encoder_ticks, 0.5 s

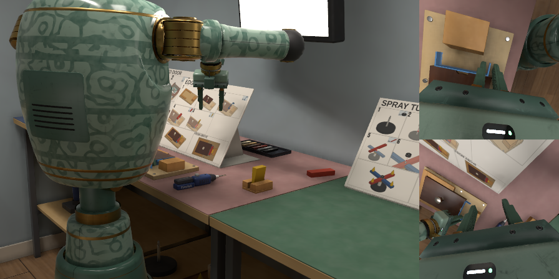R joints 91 46 -90 123 104 -98 92, 432 -159 217, 22 8 -97, 26 -97 -2, 56. L joints 61 27 -95 109 88 -74 -17, 303 6 31, -17 -34 -93, -87 49 -2, 15. Torso joints 368. Base. Camera -1076 -791 486, 90 38 -23, 39 -92 1
3084,2577,1020,3446,3230,937,3097,56,2748,2353,969,3286,3045,1203,1860,15,368,0,0,2048

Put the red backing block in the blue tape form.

3030,2681,1037,3425,3210,981,2914,98,2811,2369,980,3353,3108,1159,1925,15,368,0,0,2048
